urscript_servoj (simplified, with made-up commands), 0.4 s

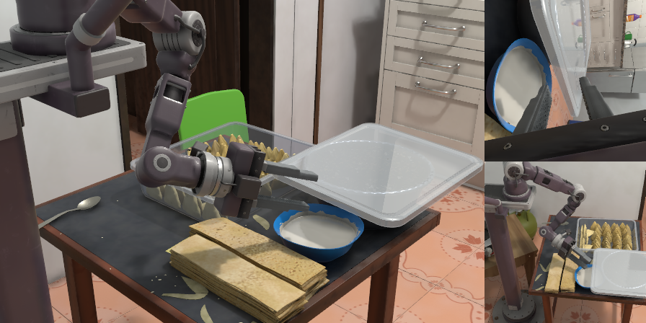R joints -20 118 -5 108 46 -100 120, 442 -131 117, 83 -46 -31, 32 -5 94, 42. Camera -288 -702 585, 65 64 -41, 70 -72 -1
servoj([-0.3498, 2.0610, -0.0891, 1.8786, 0.8094, -1.7437, 2.1029])
rq_move(157)

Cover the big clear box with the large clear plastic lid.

servoj([-0.3062, 2.0429, -0.1507, 1.7970, 0.7531, -1.6541, 2.0575])
